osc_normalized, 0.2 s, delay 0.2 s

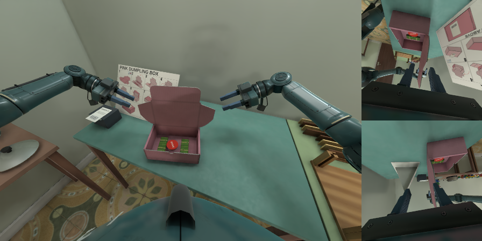R 565 -194 207, 11 86 -50, -99 8 -8, 57. L 555 221 223, -7 -86 -50, 99 -11 6, 36. Base. Head 0 42. Camera 113 0 509, 74 0 -67, 0 -100 0

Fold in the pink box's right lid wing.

[0.005, 0.000, 0.001, 0.000, 0.000, 0.000, -0.04, 0.000, 0.000, 0.000, 0.000, 0.000, 0.000, 0.34, 0.000, 0.000, 0.000, 0.000, 0.000]
